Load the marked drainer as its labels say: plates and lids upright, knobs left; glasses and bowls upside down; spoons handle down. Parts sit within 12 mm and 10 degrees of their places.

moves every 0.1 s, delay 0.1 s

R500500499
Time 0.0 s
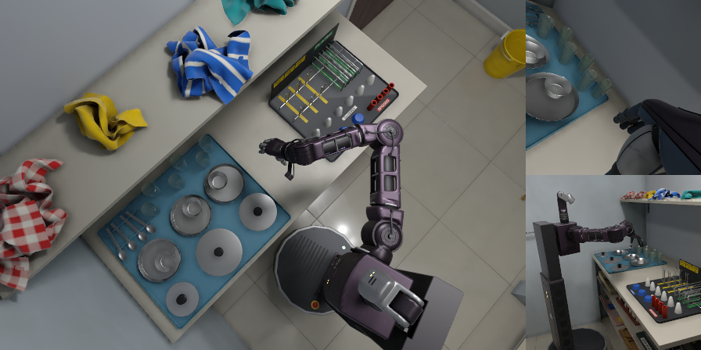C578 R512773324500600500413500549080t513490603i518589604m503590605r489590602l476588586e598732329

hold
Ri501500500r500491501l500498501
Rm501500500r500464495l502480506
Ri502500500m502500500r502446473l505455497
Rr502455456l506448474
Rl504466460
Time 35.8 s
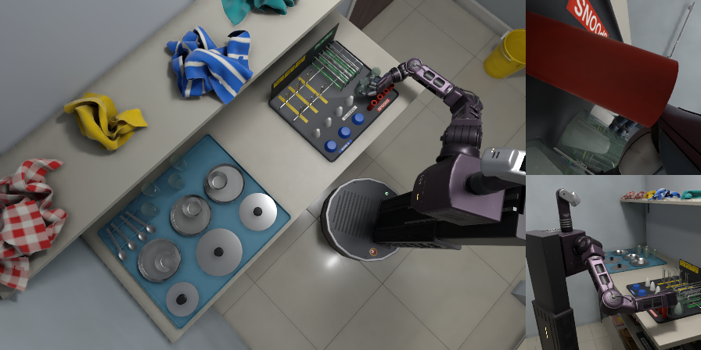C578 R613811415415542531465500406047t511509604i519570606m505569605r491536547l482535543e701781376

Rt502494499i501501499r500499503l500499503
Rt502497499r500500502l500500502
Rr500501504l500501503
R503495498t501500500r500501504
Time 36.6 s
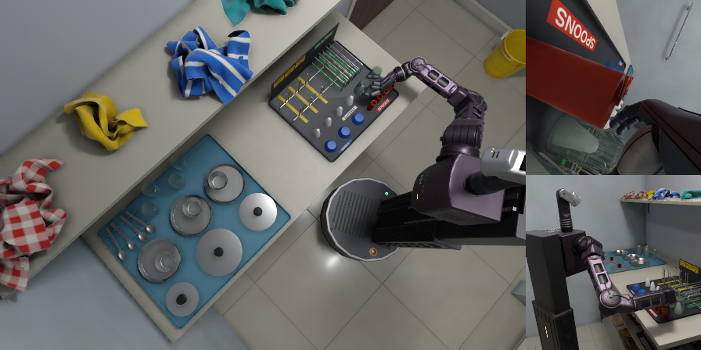C578 R617806414415542531465500406065t514499604i520577605m505577606r492535556l481534549e705779374

R505460492493504501500t499502500
R492468493488506501500
R481481495484508501500
R476491496482509502500
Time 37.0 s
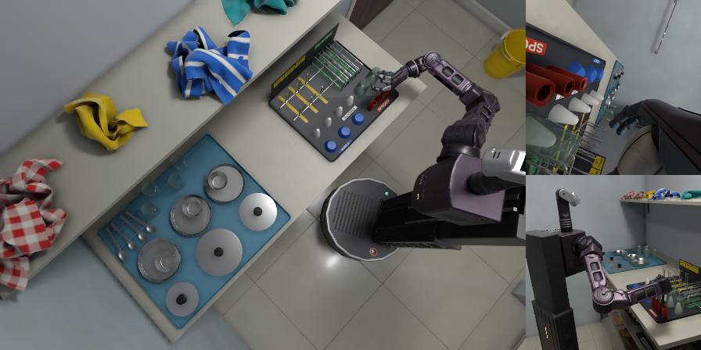C578 R620791411416545532461492408063t513501604i520577605m505577606r492534555l482533550e711773373

R474495496482509502500
R474495496482509502500
R475495496481509502500
R475495496481509502500
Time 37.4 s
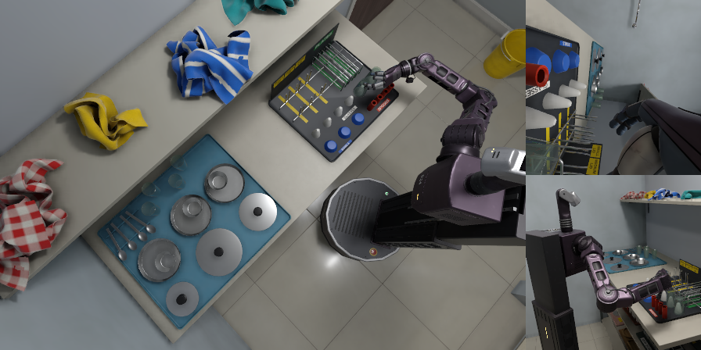C578 R612788410419550530452472417063t513501604i520577605m505577606r492534555l482533550e708773376

R475495497482509502500
R475495497482509501500
R475495497482509501500
R475495497482509501500
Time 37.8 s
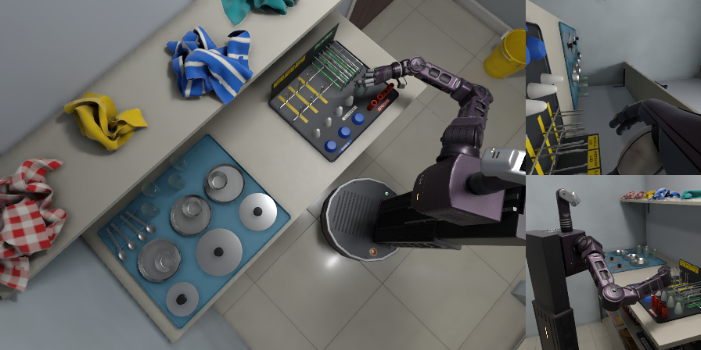C578 R601786409422556526442449437063t513501604i520577605m505577606r492534555l482533550e704773380

R476495498482509501500
R476494499482509502500
R475495499482509502500
R475495499482509501500
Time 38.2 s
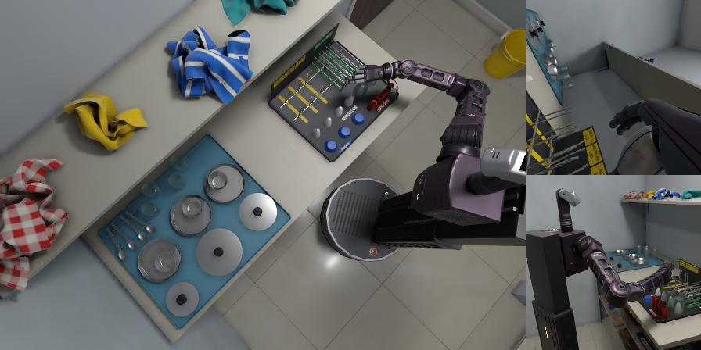C578 R591785408424561520436434459063t513501604i520577605m505577606r492534555l482533550e700770385

R476496499482509501500
R476495499481509501500
R476496500481509501500
R476495500482509501500
